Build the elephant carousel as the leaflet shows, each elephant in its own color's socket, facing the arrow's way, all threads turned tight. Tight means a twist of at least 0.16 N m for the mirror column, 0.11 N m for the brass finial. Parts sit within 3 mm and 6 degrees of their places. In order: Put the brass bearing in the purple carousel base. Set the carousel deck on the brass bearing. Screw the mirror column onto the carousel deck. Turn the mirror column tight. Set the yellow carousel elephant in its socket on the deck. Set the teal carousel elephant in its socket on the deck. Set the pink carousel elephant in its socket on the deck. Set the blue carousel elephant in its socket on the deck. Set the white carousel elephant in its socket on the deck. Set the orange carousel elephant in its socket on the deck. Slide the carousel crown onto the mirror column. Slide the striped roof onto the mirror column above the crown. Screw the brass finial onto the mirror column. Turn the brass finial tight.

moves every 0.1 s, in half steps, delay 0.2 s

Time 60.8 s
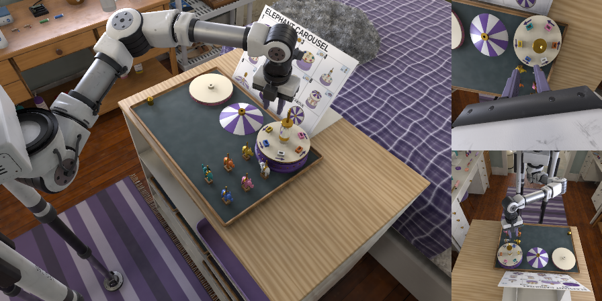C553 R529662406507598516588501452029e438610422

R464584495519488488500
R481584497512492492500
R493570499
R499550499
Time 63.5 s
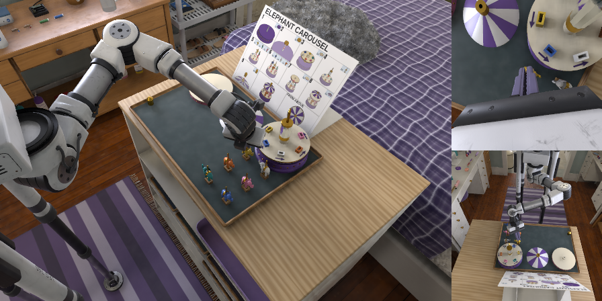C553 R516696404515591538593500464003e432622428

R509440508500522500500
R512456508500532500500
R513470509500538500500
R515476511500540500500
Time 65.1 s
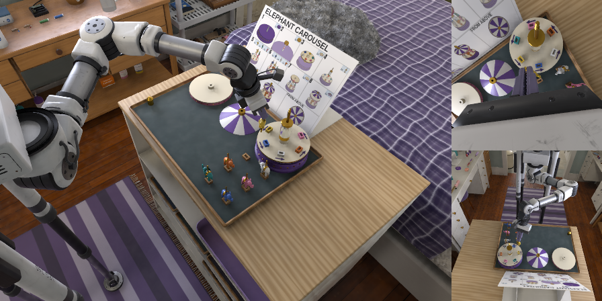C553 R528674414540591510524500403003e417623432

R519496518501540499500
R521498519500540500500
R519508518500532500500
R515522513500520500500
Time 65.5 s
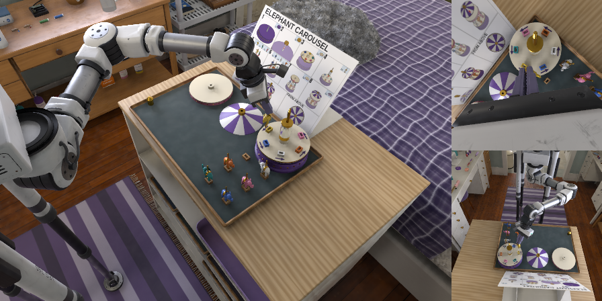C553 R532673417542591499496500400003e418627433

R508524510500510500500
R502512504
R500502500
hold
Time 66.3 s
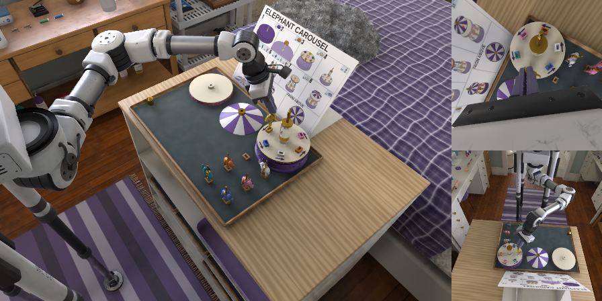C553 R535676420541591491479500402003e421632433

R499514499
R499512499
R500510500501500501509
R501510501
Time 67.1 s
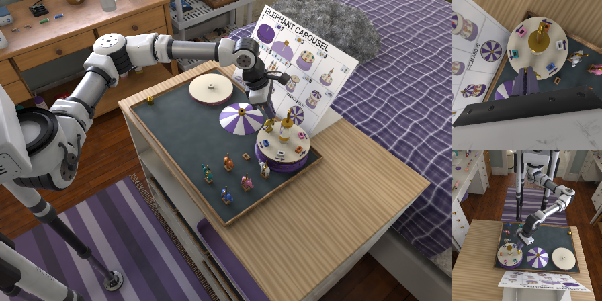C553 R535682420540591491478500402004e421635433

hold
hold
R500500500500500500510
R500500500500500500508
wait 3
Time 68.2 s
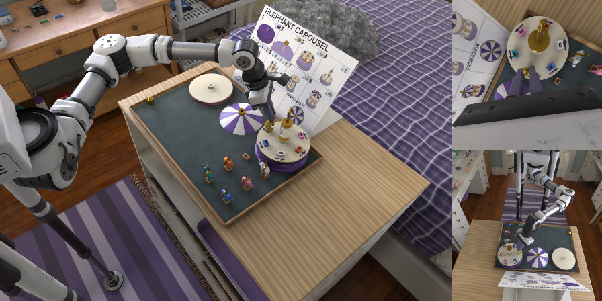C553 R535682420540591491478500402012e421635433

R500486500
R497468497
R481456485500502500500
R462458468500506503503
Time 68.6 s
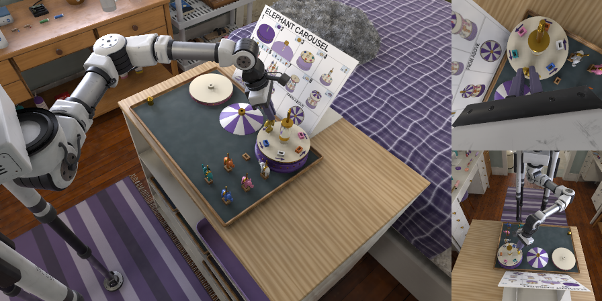C553 R535681420540591491478500402012e421635433

R440480450500516503500
R425504437500524503507
R416518432500526503500
R417518430502528504510
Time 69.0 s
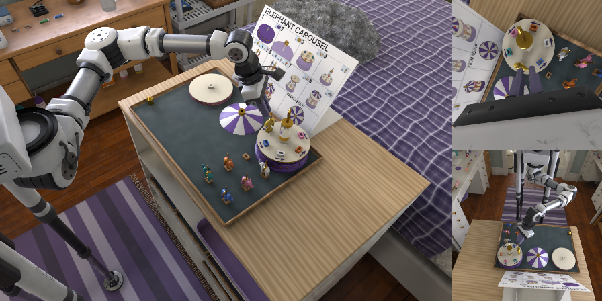C553 R528674414539592489473501404012e416630434

R416518429500528503500
R416518429500528503500
R415518430499528501500e448524501
R416520432499528501500
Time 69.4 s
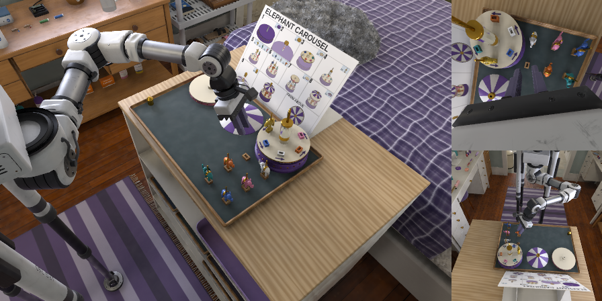C553 R510678399535592483454501411022e403632435

R420524433499524501500
R428528440499520501503
R453532460499512501500
R479532481499506501500
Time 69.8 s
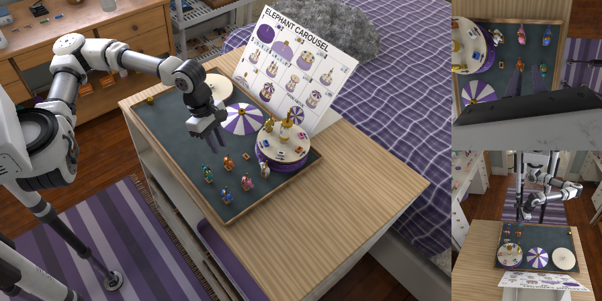C553 R492682385530593477438501421022e392637435

R494522495
hold
hold
hold
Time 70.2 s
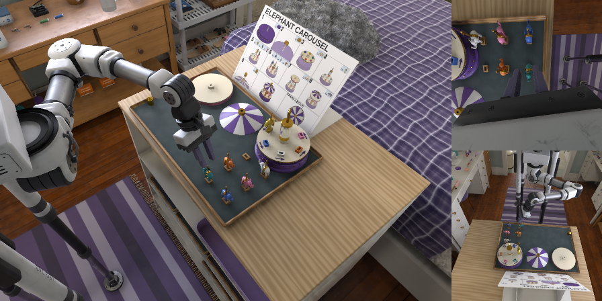C553 R486688380528593475434500425025e388640435

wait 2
R501508501
R501518501
R500528500
R499536499
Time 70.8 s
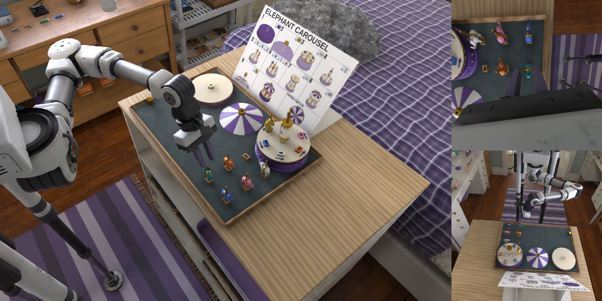C553 R486689380528593475434500425025e388640435

R500532500
R500522500
R500512500
hold
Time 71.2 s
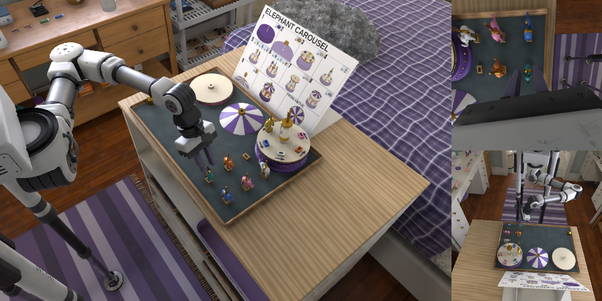C553 R486695380528593475434500425025e388643435

hold
hold
R500498500500500500475
hold
hold
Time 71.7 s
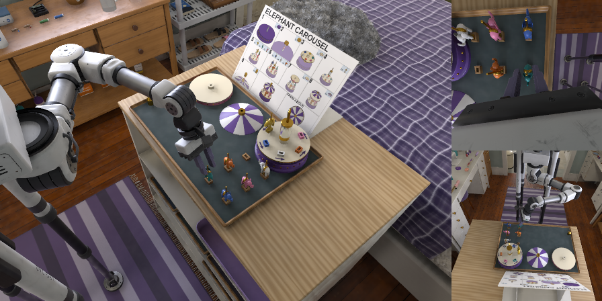C553 R486697380528593475434500425025e388644435

hold
hold
hold
hold
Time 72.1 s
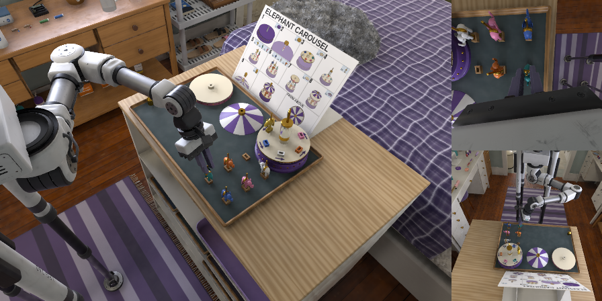C553 R486696380528593475434500425007e388644435

hold
R500492500
R500478500
R499454501
R500430500
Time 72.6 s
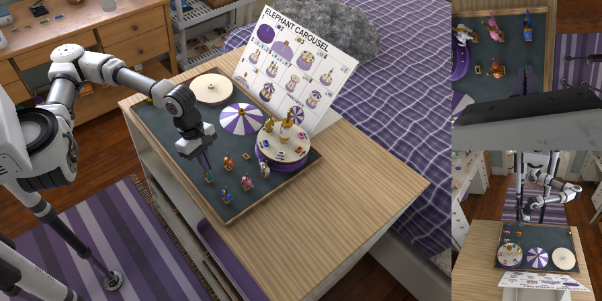C553 R486696380528593475434500425003e388644435

R503416503500498500500
R509412505500496500500
R519412512499490501500
R534416523500484500500
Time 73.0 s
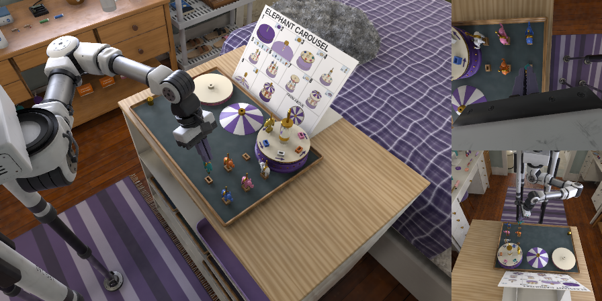C553 R486682380528593476434500425003e388637435

R550426534500480500500
R564440545500478500500
R578456554500478500500
R585470561501476499500
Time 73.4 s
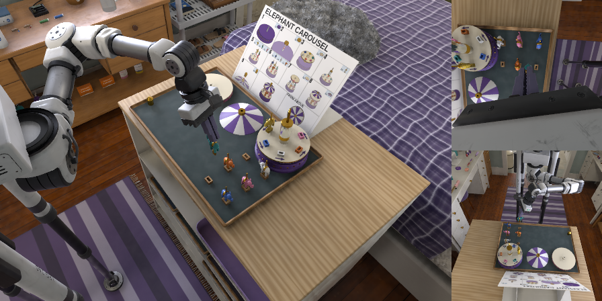C553 R493665385530593478443500418003e393627434

R589476562501476499500
R589478562501476499500
R589478562501476499500
R589480565501474499500
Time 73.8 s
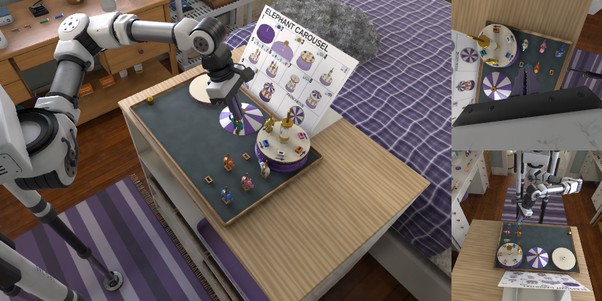C553 R510657397533593484457499410003e406620433

R589480565501474499500
R591484564501476499500
R588496561501476499500
R582518558501476499500
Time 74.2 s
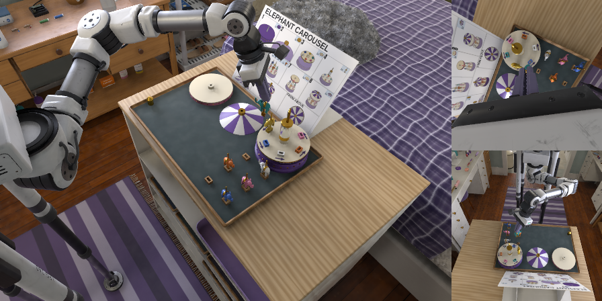C553 R529652410536593490474499403003e420617430

R566546549503480500500
R544572535503484500500
R525586520501488499500
R510590509
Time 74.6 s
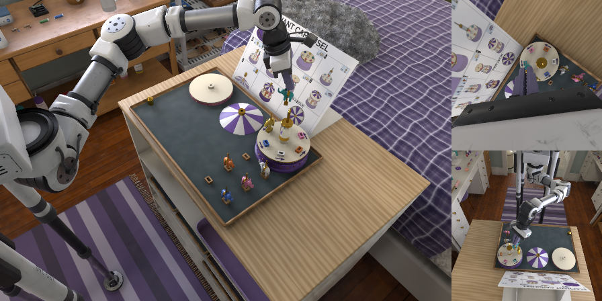C553 R546655422537593496490499401003e435618425

R503578503
R500560500
R499536499
hold
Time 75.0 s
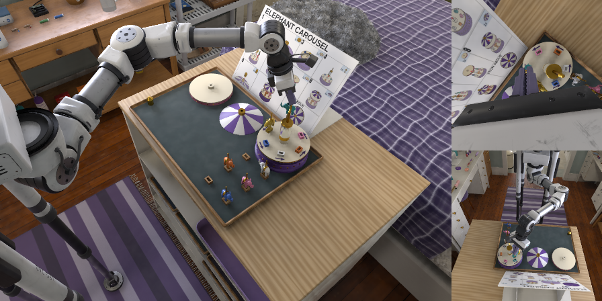C553 R550672424538593498495500400003e437626427

R499502501
hold
hold
R501506501500498500509
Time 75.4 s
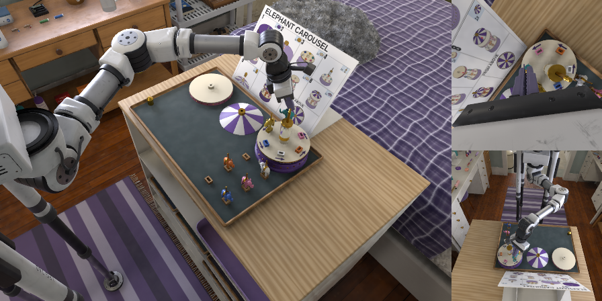C553 R550677424538593498495500400003e437628427

R501512501
R501514501
R500512500500500500509
R500508500500500500509
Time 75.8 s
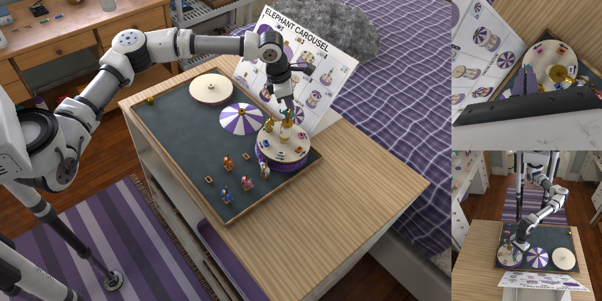C553 R550678425538593498496500400003e437628427

R500506500
R500504500500500500509
R500504500
R500504500
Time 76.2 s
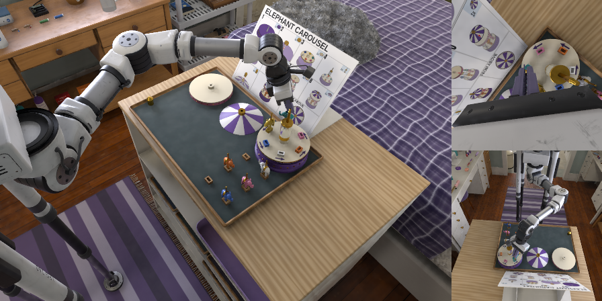C553 R550680425538593498496500400004e437629427

R500506500
R500506500
R500506500
R500504500
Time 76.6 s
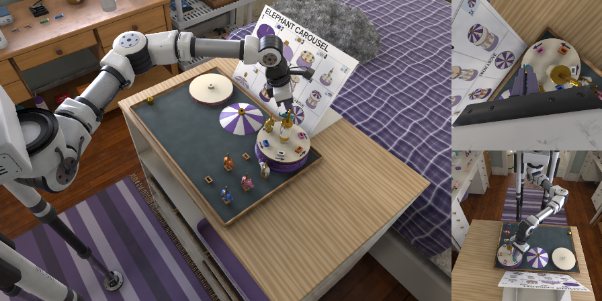C553 R550681425538593498496500400004e437630428

R500504500
hold
hold
hold
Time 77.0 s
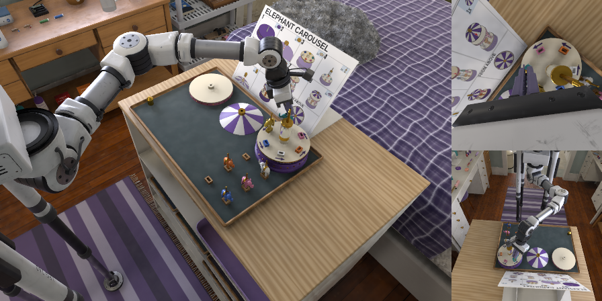C553 R550682425538593498496500400004e437630428

R500500500500500500510
R500500500500500500508
hold
hold
hold
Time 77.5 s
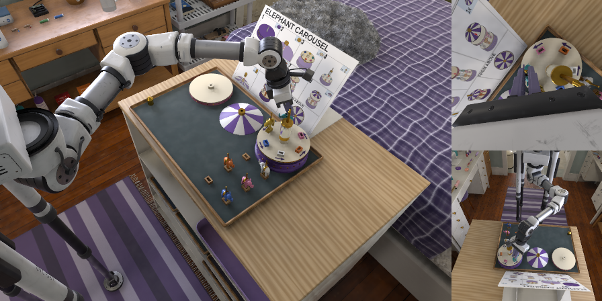C553 R550682425538593498496500400012e437630428

hold
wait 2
R500484500
R500464500
R499436499
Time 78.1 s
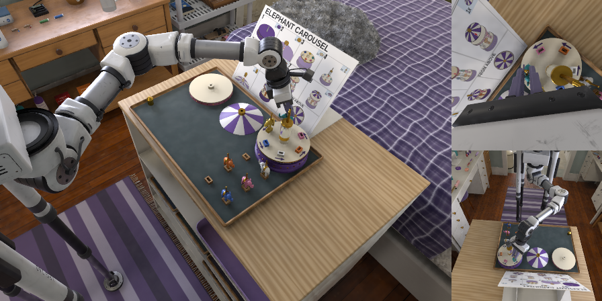C553 R550682425538593498496500400012e437630428

R495420493500502500500
R485416478501512501500
R474426463502522504503
R463452445502532504500
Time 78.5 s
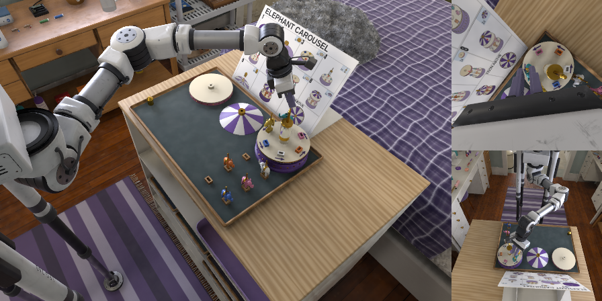C553 R549670424538592498496500400012e437625427

R456482436499536504506
R454506431499538504500
R453518433500538503500
R453522430499540501500
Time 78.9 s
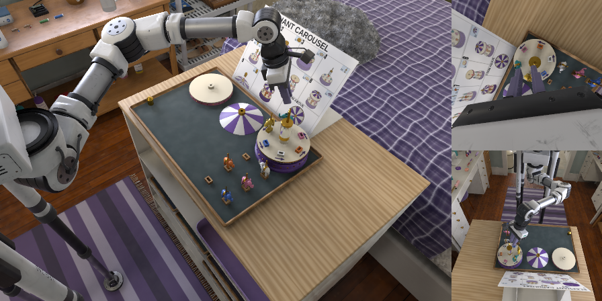C553 R542659413535593492475501403018e433620427

R453524430499540501505
R454526431497538500500
R454524431497538500500
R454524431496538499500
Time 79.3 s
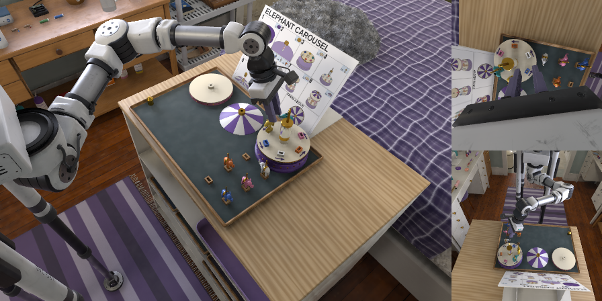C553 R532664399530594482448500414023e427623430

R453526433496538499500
R456534436494538497500
R459544441496538496500
R467562453496530496500
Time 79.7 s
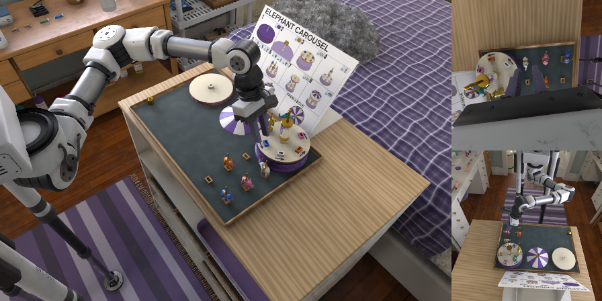C553 R522669384524593473427499432023e424629432

R476574464497522497500e496554504
R486566479499512499500e497548503
R494546492
R499524499
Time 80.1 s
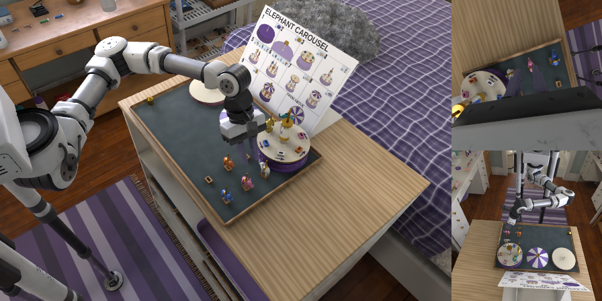C553 R515681374520592466413500450023e422639433

hold
hold
hold
R500508500
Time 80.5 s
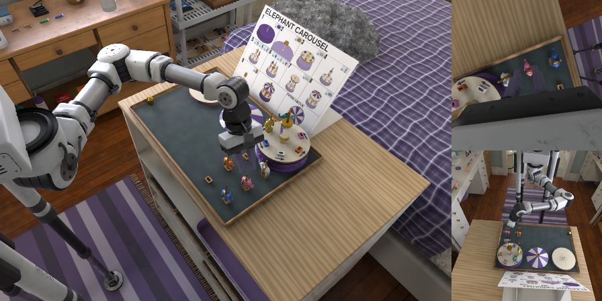C553 R514688373519592465412500452023e422643434

R500516500
R500528500
R500536500
R500532500
R500522500
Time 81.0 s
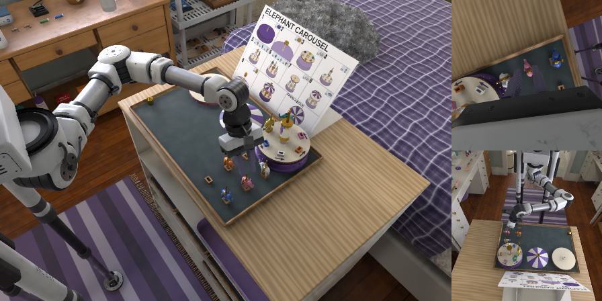C553 R514691373519592465412500452023e422644434

R500512500
R500504500
hold
hold
